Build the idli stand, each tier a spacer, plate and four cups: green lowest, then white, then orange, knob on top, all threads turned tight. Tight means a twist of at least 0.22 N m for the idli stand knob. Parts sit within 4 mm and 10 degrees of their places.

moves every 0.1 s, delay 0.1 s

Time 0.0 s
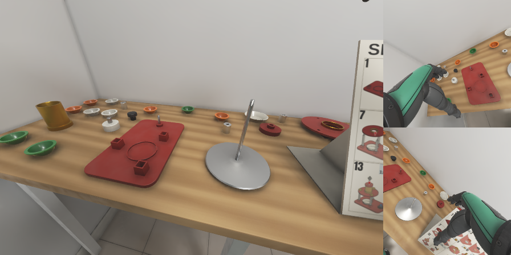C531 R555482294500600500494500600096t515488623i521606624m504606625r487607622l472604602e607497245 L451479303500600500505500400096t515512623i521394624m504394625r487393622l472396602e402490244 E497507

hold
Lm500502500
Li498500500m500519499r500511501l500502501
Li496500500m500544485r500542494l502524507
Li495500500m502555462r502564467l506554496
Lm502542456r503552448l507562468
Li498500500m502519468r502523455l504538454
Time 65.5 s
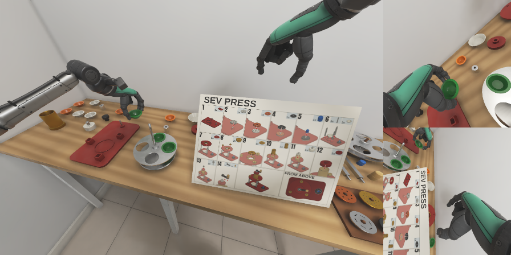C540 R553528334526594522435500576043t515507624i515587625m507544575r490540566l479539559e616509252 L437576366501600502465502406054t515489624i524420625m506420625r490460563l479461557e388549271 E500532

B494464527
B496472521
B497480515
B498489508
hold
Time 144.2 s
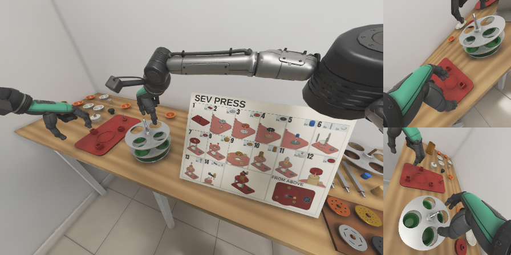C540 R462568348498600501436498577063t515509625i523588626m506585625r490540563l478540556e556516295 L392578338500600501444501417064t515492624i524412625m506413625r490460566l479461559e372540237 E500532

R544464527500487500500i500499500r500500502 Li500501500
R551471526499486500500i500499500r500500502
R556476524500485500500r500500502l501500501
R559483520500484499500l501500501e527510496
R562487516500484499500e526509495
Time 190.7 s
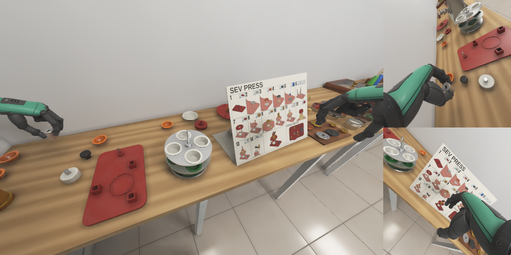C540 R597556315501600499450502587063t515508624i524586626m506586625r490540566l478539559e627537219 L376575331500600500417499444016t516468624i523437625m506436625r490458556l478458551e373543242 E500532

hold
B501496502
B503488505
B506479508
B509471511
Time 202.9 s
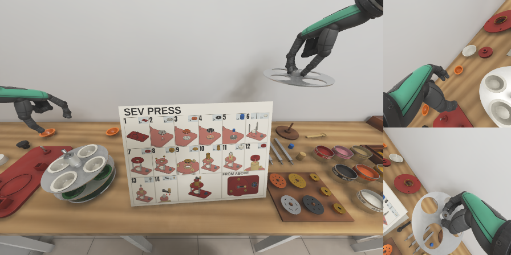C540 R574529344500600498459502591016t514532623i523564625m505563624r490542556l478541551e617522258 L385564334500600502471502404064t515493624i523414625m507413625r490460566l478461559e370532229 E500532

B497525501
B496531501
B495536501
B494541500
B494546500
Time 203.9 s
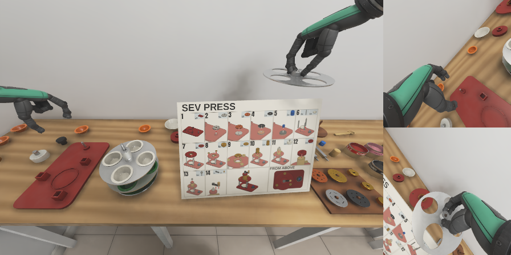C540 R574529344500600498459502591016t514532623i523564625m505563624r490542556l478541551e618522258 L385564334500600502471502404064t515493624i523414625m507413625r490460566l478461559e371532229 E500532

B492559501
B493558501
B493557501
B493555500
B493553500
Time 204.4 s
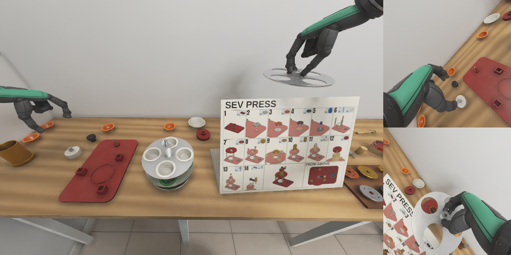C540 R574529344500600498459502591016t514532623i523564625m505563624r490542556l478541551e618522258 L385564334500600502471502404064t515493624i523414625m507413625r490460566l478461559e371532229 E500532

B493549501
B493545501
B494541501
B495536500
B496530501
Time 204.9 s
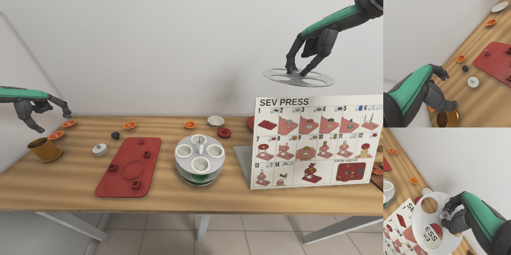C540 R574529344500600498459502591016t514532623i523564625m505563624r490542556l478541551e618522259 L385564334500600502471502404064t515493624i523414625m507413625r490460566l478461559e371532229 E500532

B497524500
B498518500
B499512500
hold
hold
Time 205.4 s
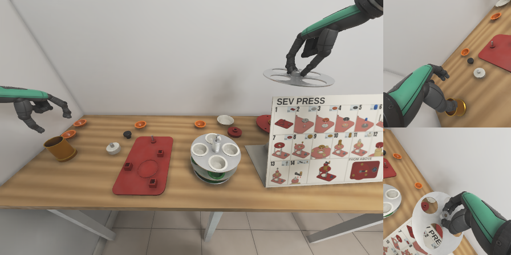C540 R574529344500600498459502591016t514532623i523564625m505563624r490542556l478541551e618522259 L385564334500600502471502404064t515493624i523414625m507413625r490460566l478461559e371532229 E500532

hold
hold
hold
hold
hold
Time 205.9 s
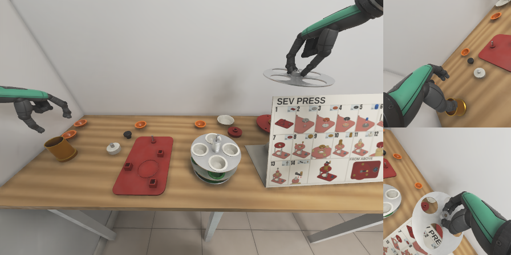C540 R574529344500600498459502591016t514532623i523564625m505563624r490542556l478541551e617522258 L385564334500600502471502404064t515493624i523414625m507413625r490460566l478461559e370532229 E500532

hold
hold
R489501498500501500500 L498499503500494500500
R476503497500503500500 L495498508500488500500
R460506495500505500500 L490500515500480500500
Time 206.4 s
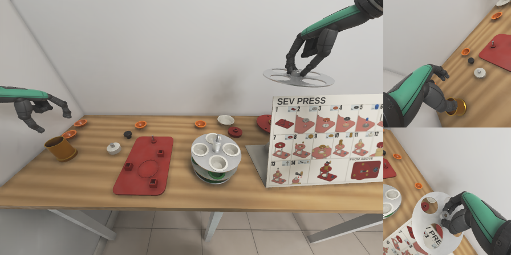C540 R573529344500600498460502591016t513532623i523564625m505563624r490542556l478541551e617522259 L385564334500600502473502404064t515493624i523414625m507413625r490460566l478461559e370533229 E500532

R450507493500506500500 L484503521500475500500
R443508489500507500500 L477508527500470500500
R440510486500509500500e486488516 L472514530500468500500
R440516484500511500500e484487517 L468521531501467501500
R443521482501511500500 L465527530501467501500
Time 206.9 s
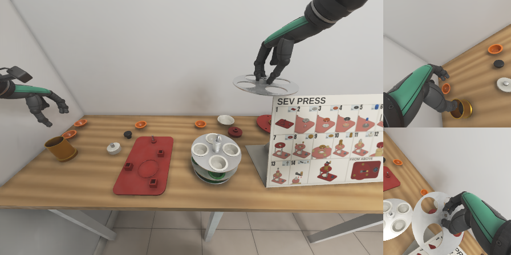C540 R547534340501600498471502596016t513532623i523564625m505563624r490542556l478541551e613519265 L375567346500600501519501402064t515493624i523414625m507413625r490460566l478461559e372544240 E500532

R450532482500510500500 L463535528500467501500
R457540484500509501500 L463540526500468501500
R467545488500507501500 L467543521500470501500
R476544491500504501500e489507513 L473541515500474501500
R486536495500502500500e495507508 L481534508500481502500
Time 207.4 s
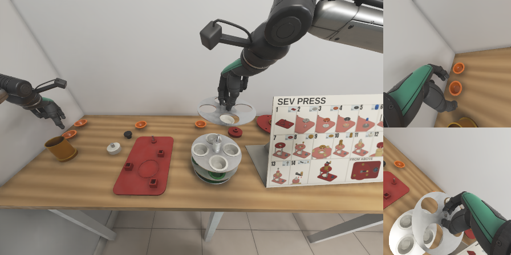C540 R523551331501600499488501599016t513532623i523564625m505563624r490542556l478541551e605518275 L357585359500600501569501427064t515493624i523414625m507413625r490460566l478461559e381555257 E500532

R494526497e499507504 L489525504500488502500
R498513498t505531486i498479492m500486494r500501500e500505502 L495514501
Re500500500
hold
hold
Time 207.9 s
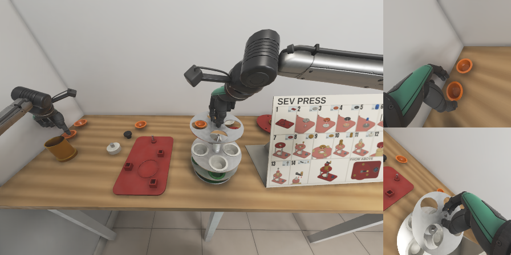C540 R519563330501600499489501599016t513532623i524563625m506563624r490543556l478542551e603520277 L352596362499600501581502442064t515493624i523414625m507413625r490460566l478461559e385558263 E500532

R501500500
hold
R501500494t506530487i496481493
R502501484
R502502478
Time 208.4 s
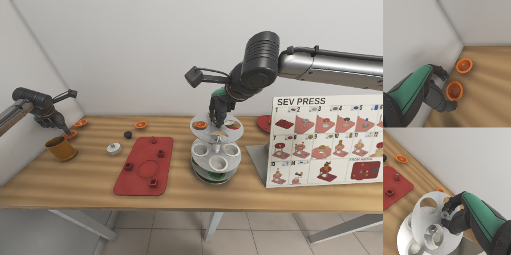C540 R519563329501600499489501599015t513532623i525563625m506562624r490543556l478542551e603521277 L352597362498600501581502442064t515493624i523414625m507413625r490460566l478461559e385558263 E500532

R502504479i497480492m500487495
R502504486
R501502494
Rt505529488i496481493m499488495
R499499500499500500500t505528488
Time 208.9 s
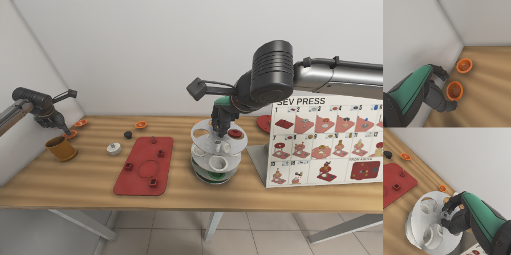C540 R520565321501600499489501599016t514532624i525563625m506562625r490543556l478542551e606522275 L352597362498600501581502442064t515493624i523414625m507413625r490460566l478461559e385558263 E500532

R500499500t505527489
Ri497481493m500489495
R500500499
hold
R500502499
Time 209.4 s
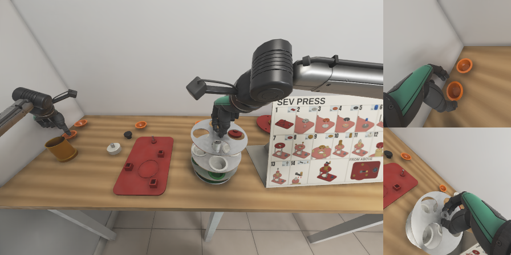C540 R520565321501600498490502599016t515532624i524564625m506562625r490543556l478542551e606521275 L352597362498600501581502442064t515493624i523414625m507413625r490460566l478461559e385558263 E500532

R500503499
R500505499
R500505499
R500505499
R500503499
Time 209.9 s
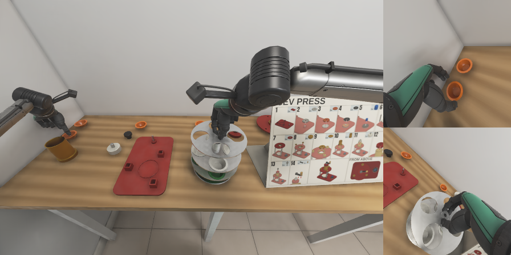C540 R520567321501600498490502599016t515532624i524564625m506562625r490543556l478542551e606522275 L352597362498600501581502442064t515493624i523414625m507413625r490460566l478461559e385558263 E500532

hold
hold
hold
R500503499
R500508499501500500500
R500510499
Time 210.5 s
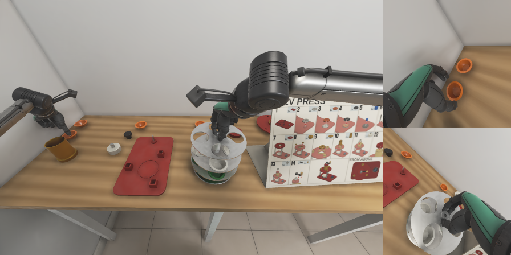C540 R520568321501600498490502599016t515532624i524564625m506562625r490543556l478542551e606523275 L352597362498600501581502442064t515493624i523414625m507413625r490460566l478461559e385558263 E500532

R500511499
R500506499
hold
hold
hold
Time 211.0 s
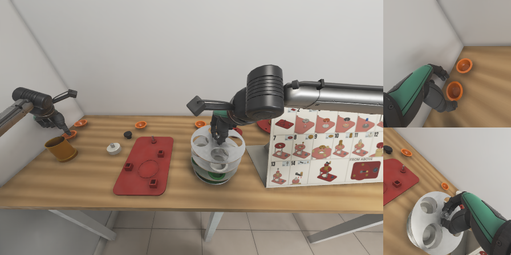C540 R520572321501600499490501599016t515532624i524564625m506562625r490543556l478542551e606525275 L352597362498600501581502442064t515493624i523414625m507413625r490460566l478461559e385558263 E500532

hold
R500500499t502514496i498490497m500495498 L500508499501499500500
Rt500501500i500499500m500499500 L500516499
Rt500499500i500501500m500501500 L500519500
Rt500499500i500502500m500502500 L500515500500500499500
Rt500499500i500502500m500502500 L500508500
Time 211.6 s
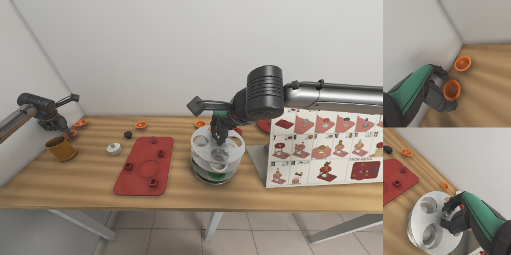C540 R520572321501600499490501599019t514530624i525565626m506563625r490543556l478542551e606525275 L352602362498600501582502443064t515493624i523414625m507413625r490460566l478461559e385560262 E500532

R500498500t500498500i500502500m500502500
R500490500t501491500i500507500m500509500r500498503l500499503
R500480502t501486500i499512499m500514500r500497504e499490499
R501470509t500483500i499516499m500517500r500498507l501498506e498487498
R502465520t500485500i499514500m500514500l500499504e495487501
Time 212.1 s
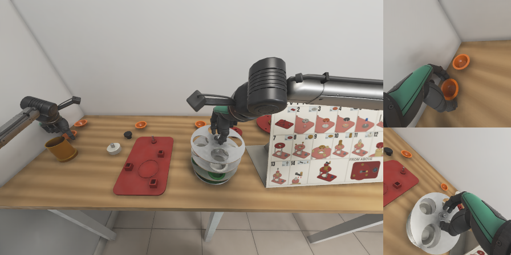C540 R520569321501600499489501599035t515522624i524573626m506572625r490541559l478541553e606523275 L352604362499600501582502443064t515493624i523414625m507413625r490460566l478461559e385561262 E500532

R505466536t500490500i500509500r500500504l500500502e492491505
R508469552500501500500r500500502l500500502e488492509
R511475561501502500500r500500502e484493512
R513482563501503500500r500500502
R513488561l501500502
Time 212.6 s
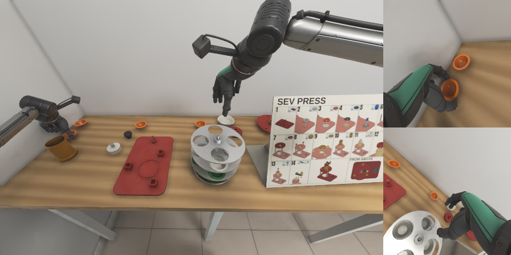C540 R523552341501600499491501600064t515507624i524587625m506586625r490540565l478539558e601517278 L352604362499600502582502443064t515493624i523414625m507413625r490460566l478461559e385561262 E500532

R512491556502502500500
R509496544502501500500
R506499530
R503500516
Re499499500
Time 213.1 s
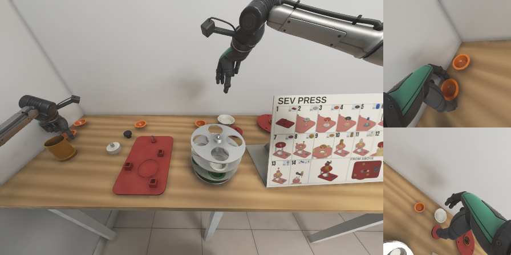C540 R528548366500600499493501600065t515507624i524587625m506586625r490540566l479539560e591518285 L352603362499600501582502443064t515493624i523414625m507413625r490460566l478461559e385560262 E500532

R500500500501500500500
hold
hold
hold
L499500500500502500500t500494500i500506500m500506500
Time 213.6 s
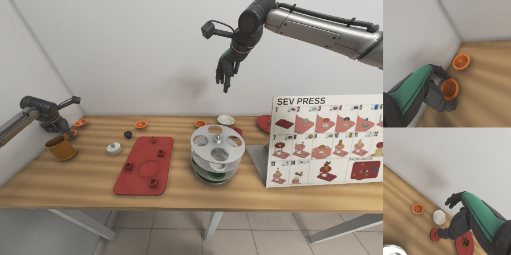C540 R528548368501600500493500600065t515507624i524587625m506586625r490540566l479539560e591518285 L352604362499600501582502443064t515493624i523414625m507413625r490460566l478461559e385561262 E500532

L499500500500503500500m500510500
Li500506500m500505500
Lt500495500i500505500m500505500
Lt500497500i500501500m500501500
Lr500500498l501500499
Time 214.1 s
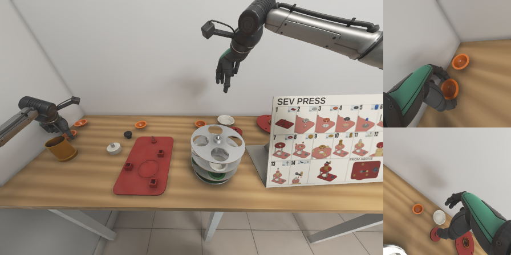C540 R528548368501600500493500600065t515507624i524587625m506586625r490540566l479539560e591518285 L351604362499600501580501440054t515489624i524420625m507420625r490460566l478461559e385561262 E500532

Lt500496500r500500497l501499498
L500498499
L501489499500499500500t500497500r500499498l500499498
L503478499
L512468498500502500500
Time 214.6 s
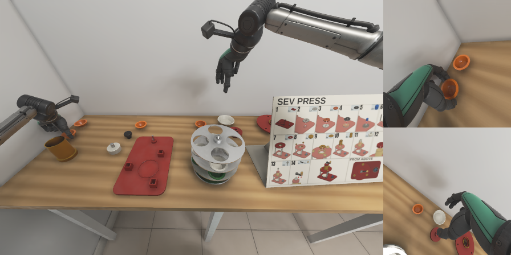C540 R528548368501600500493500600065t515507624i524587625m506586625r490540566l479539560e591518285 L352601362499600501581501441054t515489624i524419625m507420625r490459563l479460557e385560262 E500532

L523462495500506500500
L538461492500510500500e489489487
L550463488500513500500e489489486
L558468486499514500500e491491487
L561473486499515500500
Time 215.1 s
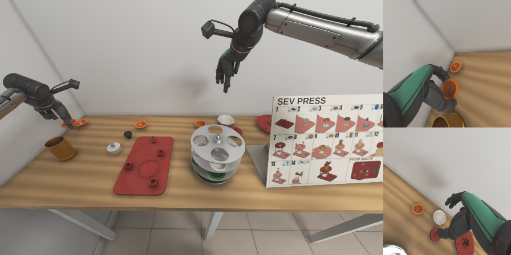C540 R528548368501600500493500600065t515507624i524587625m506586625r490540566l479539560e591518285 L369583358499600502571503430054t515489624i524419625m507420625r490459563l479460557e381556257 E500532

L563478485499515499500
L564479485499515499500
L565481484499516499500
L566483484500516499500
L566485484500516499500
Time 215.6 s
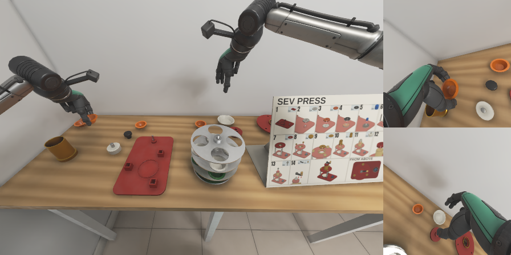C540 R528548368501600500493500600065t515507624i524587625m506586625r490540566l479539560e591518285 L401572350499600502550502413054t515489624i524419625m507420625r490459563l479460557e379554256 E500532

L566486484499516499500
L566487483499516500500e512502520
L566488483500517500500
L566490482500517499500
L565492482499517499500
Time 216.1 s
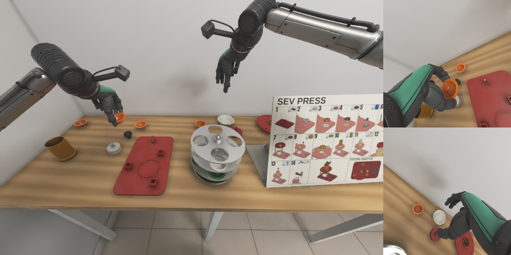C540 R528548368501600500493500600065t515507624i524587625m506586625r490540566l479539560e591518285 L435565342499600502523503403054t515489624i524419625m507420625r490459563l479460557e385556264 E500532

L565493482499517500500
L565494482500517500500
L566495481500517499500
L565497480499517499500
L565498480500518500500e534499525
